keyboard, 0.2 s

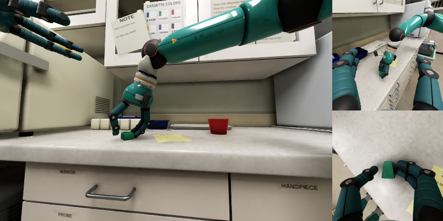R -121 40 341, -39 89 23, 71 13 70, 42, tips 0 -30 145, 12 29 146, -12 29 146. L -209 -169 228, 84 14 52, 51 13 -85, 126, tips 0 75 145, 12 -74 147, -12 -74 147. Camera 65, 0 -7 100, 100 0 0

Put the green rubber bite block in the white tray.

R> x3 thumb 0 4 0 index 0 -4 0 middle 0 -4 0
